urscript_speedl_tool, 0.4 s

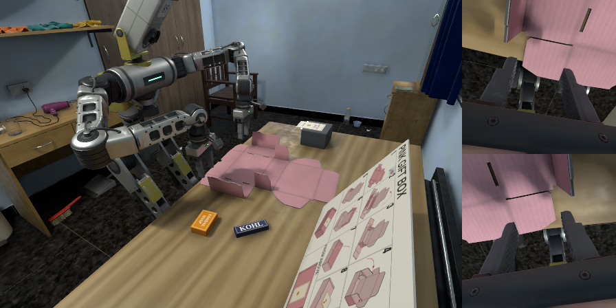R -115 463 717, 5 100 7, -47 9 -88, 50. L 29 464 991, -4 100 -8, -46 -9 -88, 50. Base. Camera 528, -3 49 87, 100 6 0

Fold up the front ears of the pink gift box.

speedl(in_tool([-0.002, 0.003, 0.037, 0.00, 0.00, 0.00]), a=5) # right
rq_move(140) # right
speedl(in_tool([-0.003, 0.000, 0.035, 0.01, 0.01, 0.00]), a=5) # left
rq_move(139) # left
set_base([0.000, 0.000, 0.000])
